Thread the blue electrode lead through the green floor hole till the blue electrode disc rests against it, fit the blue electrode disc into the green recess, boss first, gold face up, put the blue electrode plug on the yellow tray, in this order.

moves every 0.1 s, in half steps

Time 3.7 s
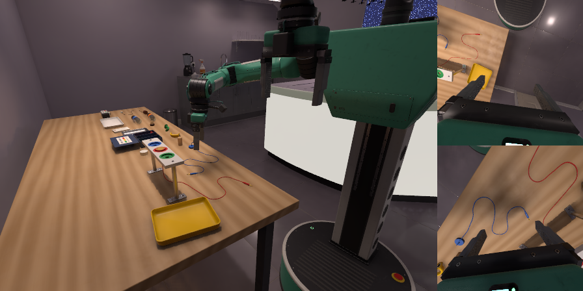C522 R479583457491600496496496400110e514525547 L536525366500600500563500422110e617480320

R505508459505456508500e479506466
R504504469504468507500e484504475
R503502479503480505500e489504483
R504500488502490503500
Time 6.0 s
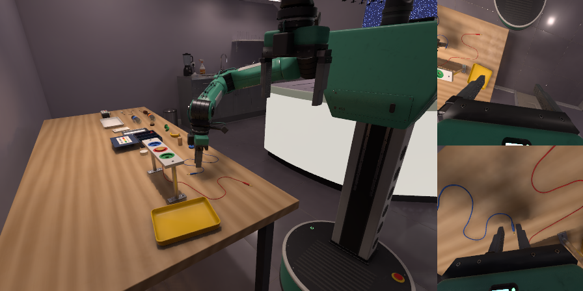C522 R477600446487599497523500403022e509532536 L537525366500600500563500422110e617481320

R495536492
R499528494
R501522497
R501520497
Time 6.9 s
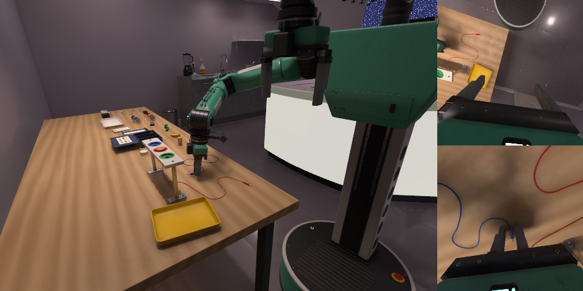C522 R476608444487599497523500403021e509535534 L537525366500600500563500422110e617481320

R502498499500500500479
hold
hold
hold
R504492502500502500500
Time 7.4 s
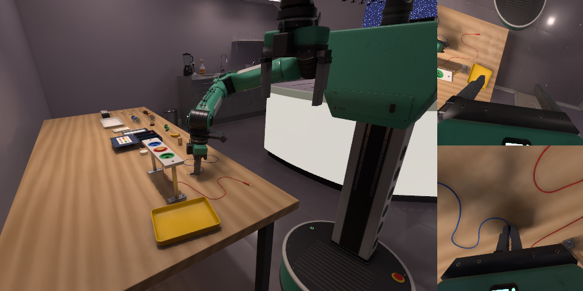C522 R476608444487599497523500403006e509535534 L537525366500600500563500422110e617481320

R509468499502514496500
R514442496501528490500
R513442490500534488500
R507456489499534487500
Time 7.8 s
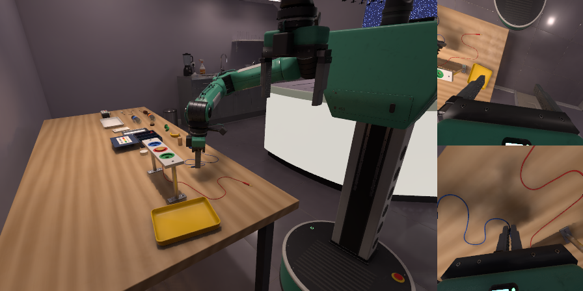C522 R478599443492600498506499400005e508533533 L537525366500600500563500422110e617481320

R502466485499534487500
R498468482497536488500e489494479
R498470482497536488500
R497470483497534488500
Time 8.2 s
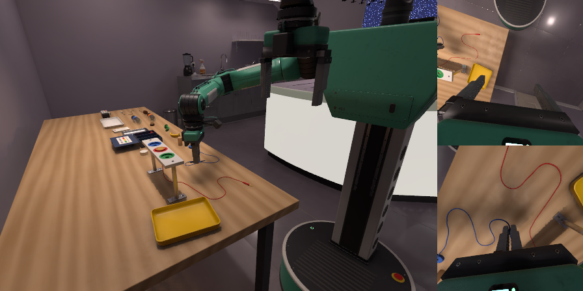C522 R477592440502600497480498402005e507532530 L536525366500600500563500422110e617481320

R497468483497534488500
R495470484498534489500
R494470483496536490500
R492470484495536489500
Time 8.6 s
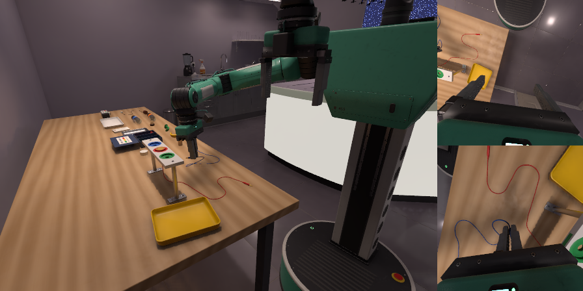C522 R476586436509599494455498411005e505532527 L537525366500600500563500422110e617481320

R490472485495534489500
R490476485494534490500
R493478485492534491500
R492480486489536493500
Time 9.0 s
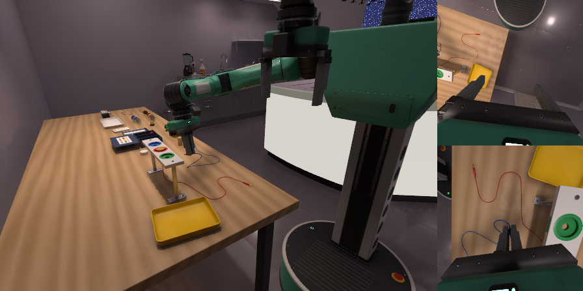C522 R474581433515598486434499425005e505532525 L536525366500600500563500422110e617481320

R492482486490536495500
R492482486490534495500
R490482487489534493500
R488482489487536494500
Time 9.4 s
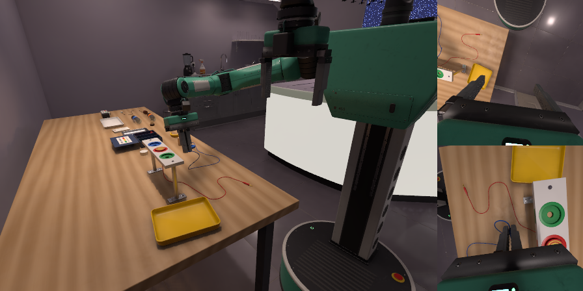C522 R471578430515595474417498445005e506532527 L537525366500600500563500422110e617481320

R489482490487536494500
R490482492489534493500e503492512
R490480492490534495500e503492512
R489480490490534495500
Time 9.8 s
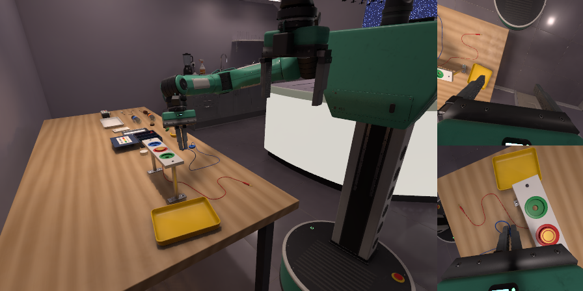C522 R468574428511592462405498469005e507531531 L537525366500600500563500422110e617481320

R487482491487534494500
R487480491483532496500
R487478491480532498500
R486478492478532499500
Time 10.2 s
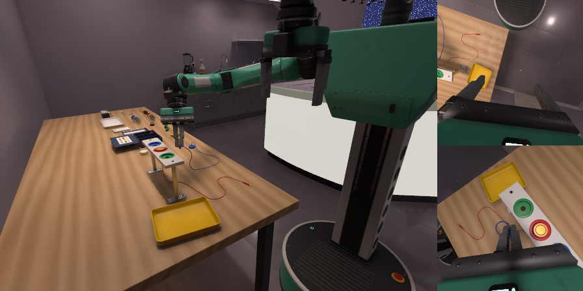C522 R465571426503587450400500493005e509531535 L536525366500600500563500422110e617481320

R486476492478530499500
R486478492478530499500
R486478492479530501500
R487480491479530501500
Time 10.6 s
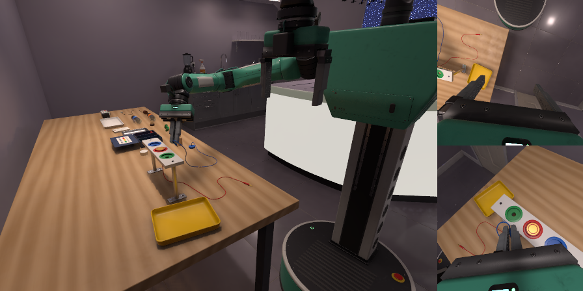C522 R461566425491578438401501516005e511531541 L537525366500600500563500422110e617481320

R489478493478530499500
R489482493478530499500
R490484492479532501500
R488486489479532501500
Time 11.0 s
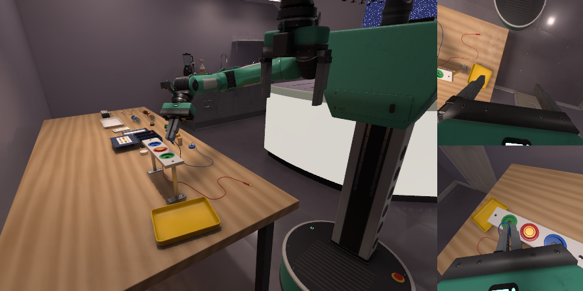C522 R458563423476567430407506537005e514530545 L537525366500600500563500422110e617481320

R487488472483528506500
R485494453487524513500
R484500437491520520500
R487504435493518519500
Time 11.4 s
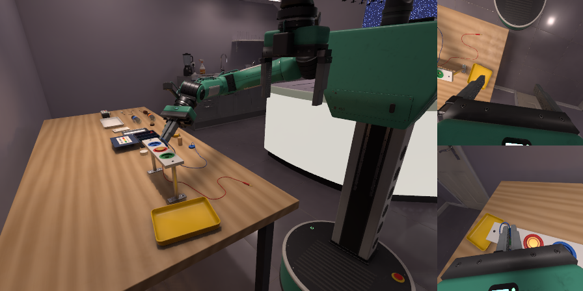C522 R455562414458557429415503553005e512536540 L537525366500600500563500422110e617481320

R495502458496512512500
R500498486
R503496501499500503500
hold
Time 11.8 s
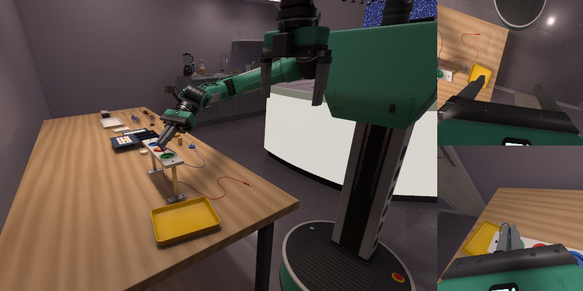C522 R453562409451553430418500557005e511540535 L537525366500600500563500422110e617481320

hold
hold
hold
R502498499
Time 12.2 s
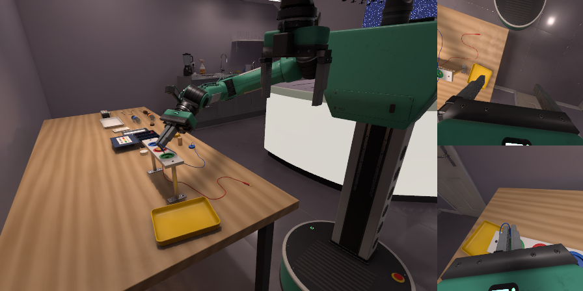C522 R453563409451553430418500557005e511540535 L537525366500600500563500422110e617481320

hold
hold
hold
R505510504
R508522509e503500505
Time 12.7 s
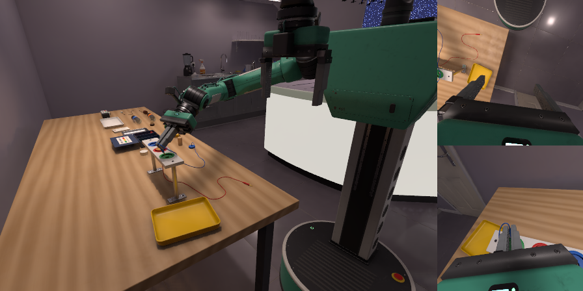C522 R454564409452553430418500557005e511540535 L537525366500600500563500422110e617481320

R509526511
R509524511
R511524510
R510520508
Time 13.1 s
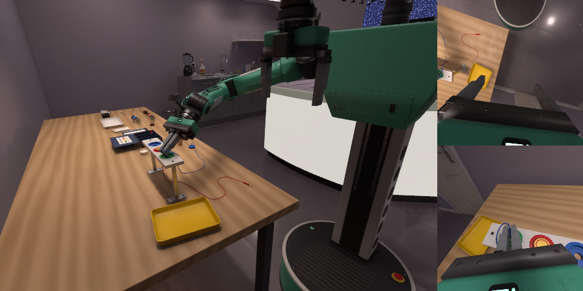C522 R455570412451553430418500557005e513541538 L537525366500600500563500422110e617481320

R508512505
hold
hold
hold
R502496499500500500510
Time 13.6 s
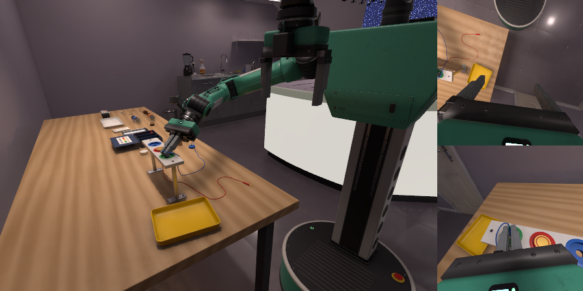C522 R455571412452553430418500557005e513541538 L537525366500600500563500422110e617481320

R502496499500500500508
hold
R504498500
R506498506505500497500
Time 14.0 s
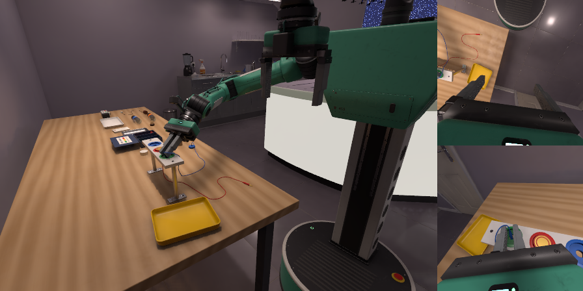C522 R455571412452553431418500557013e513541538 L537525366500600500563500422110e617481320

R511498517515500490500
R516496530
R520492539492502505500
R520494535483500511500
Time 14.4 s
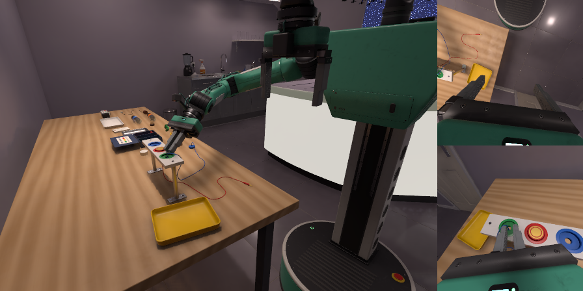C522 R458571419452554432418500558013e515537543 L536525366500600500563500422110e617481320

R513494518
R506496501497500502500
R502498496
hold
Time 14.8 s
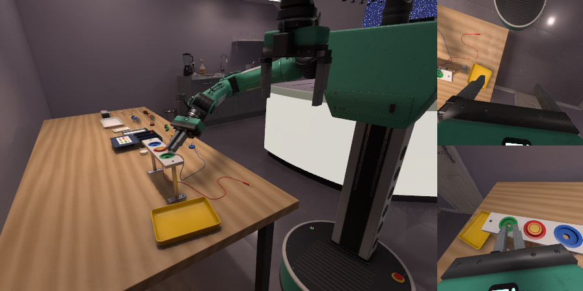C522 R459571420451552430418501558013e517537546 L536525366500600500563500422110e617481320

hold
hold
hold
R503496501
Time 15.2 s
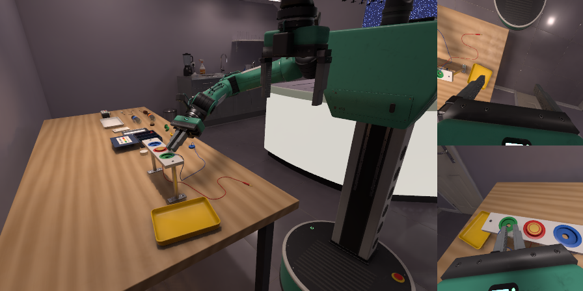C522 R459571420451552430418501558013e517537546 L537525366500600500563500422110e617481320

hold
hold
hold
hold
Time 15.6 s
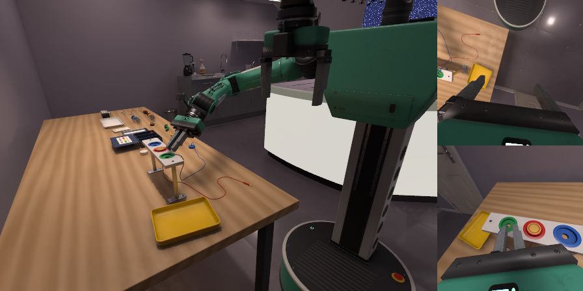C522 R459570420451552430418501558013e517537546 L537525366500600500563500422110e617481320

R528486487498500504500
R551478473493500507500
R564486462484500512500
R562504463476500518500
